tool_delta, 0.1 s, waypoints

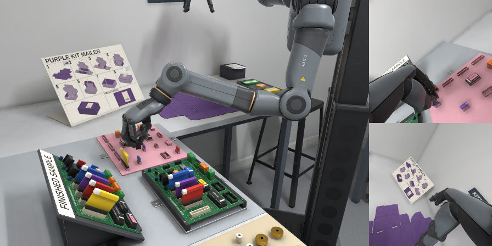R 63 104 1462, 0 100 0, -96 0 28, 96, tips 17 -13 122, 29 106 123, 6 107 125, -18 107 121. L -141 419 815, -9 100 -2, 88 9 47, 7, tips 17 -34 123, 24 -58 125, 6 -58 124, -13 -40 60. Base. Camera 1342, 0 41 91, 100 0 0

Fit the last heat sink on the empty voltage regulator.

R500500500500500500500 L440502492501499497493t502489497i499506498m500505498r500499498 B500500500
